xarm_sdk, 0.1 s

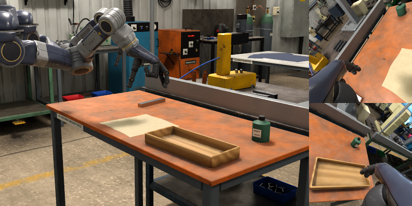R 540 -244 245, 0 0 -100, 100 0 0, 96, tips 15 -12 123, 24 105 124, 6 106 125, -10 40 67, -21 39 59. L 531 267 245, 0 0 -100, -100 0 0, 96, tips 15 12 123, 23 -106 124, 6 -106 125, -10 -40 66, -22 -39 60. Base. Camera 353 -1554 499, 16 96 -23, 99 -16 0
right.set_servo_cartesian([540.2, -244.4, 245.2, -179.7, 0.2, 90.0])
right.set_gripper_position(850)
right.move_thumb(15.0, -12.3, 123.0)
right.move_index(23.7, 105.4, 124.3)
right.move_middle(6.1, 106.3, 125.3)
right.move_ring(-10.2, 40.1, 66.6)
right.move_little(-21.1, 38.7, 59.3)
left.set_servo_cartesian([531.2, 266.8, 245.2, 179.7, -0.1, -90.0])
left.set_gripper_position(850)
left.move_thumb(15.1, 12.3, 123.0)
left.move_index(23.2, -105.6, 124.3)
left.move_middle(5.9, -106.2, 125.3)
left.move_ring(-9.9, -40.2, 66.2)
left.move_little(-21.7, -39.4, 59.5)
base.move(0.0, 0.0, 0.0)

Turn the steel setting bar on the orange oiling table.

right.set_servo_cartesian([538.4, -245.3, 246.1, -179.9, 0.1, 90.0])
right.move_thumb(14.9, -12.0, 123.1)
right.move_index(23.1, 105.6, 124.3)
right.move_middle(5.9, 106.3, 125.3)
right.move_ring(-10.2, 40.4, 65.8)
right.move_little(-21.6, 38.4, 59.8)
left.set_servo_cartesian([529.4, 266.1, 246.4, 179.9, -0.1, -90.0])
left.move_thumb(15.1, 12.0, 123.1)
left.move_index(22.6, -105.7, 124.2)
left.move_middle(5.5, -106.2, 125.3)
left.move_ring(-9.9, -40.2, 66.1)
left.move_little(-21.5, -39.5, 59.5)
